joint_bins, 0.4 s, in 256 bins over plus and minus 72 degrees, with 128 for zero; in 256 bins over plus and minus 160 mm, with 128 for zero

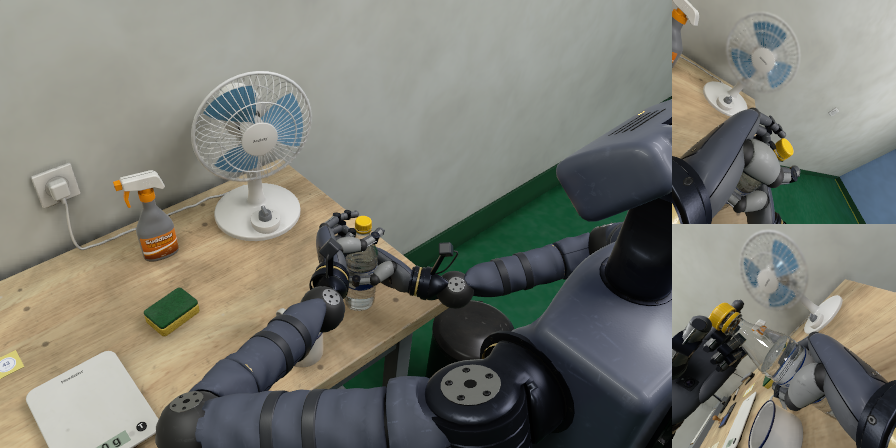R joints 35 34 -74 99 109 29 26, 544 22 972, 29 96 3, 96 -29 2, 11, tips 15 28 121, 21 60 123, 4 49 123, -12 54 119, -27 92 108. L joints 70 46 -97 114 136 23 23, 529 -18 1086, 6 -100 -8, -100 -6 0, 32, tips 15 -14 125, 15 -80 126, 6 -44 74, -10 -40 66, -22 -39 59. Torso joints 751. Camera -119 570 1849, 59 -47 -66, -62 -78 0

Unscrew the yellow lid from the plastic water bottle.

141 133 116 121 81 117 185 0 128 128 128 128 128 128 128 128 128 128 128 128 128 128 128 95 123 176 114 96 77 143 86 128 128 128 128 128 128 128 128 128 128 128 128 128 128 128 128
